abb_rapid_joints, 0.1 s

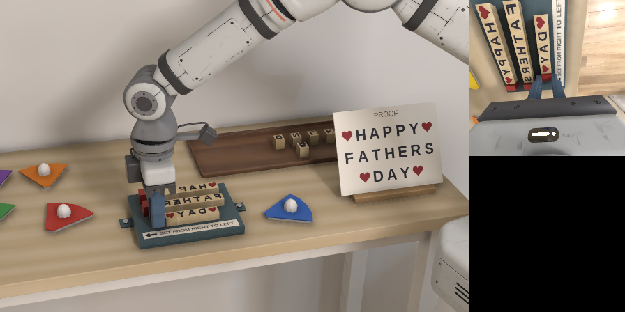R joints -51 55 76 0 49 154, 473 506 36, 1 0 -100, -97 22 -1, 19. Torso joints 498. Base. Camera -492 886 743, 76 -41 -50, -47 -88 1
MoveAbsJ [-50.9,54.6,75.9,-0.5,49.3,154.1], vmax, fine, tool0;
g_MoveTo 18.8;
Set_torso [498.1];
Set_base [0.0,0.0,0.0];

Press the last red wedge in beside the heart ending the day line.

MoveAbsJ [-50.9,56.4,75.8,-0.3,47.8,154.0], vmax, fine, tool0;
g_MoveTo 0.0;
Set_torso [496.6];
Set_base [-0.1,0.0,0.0];
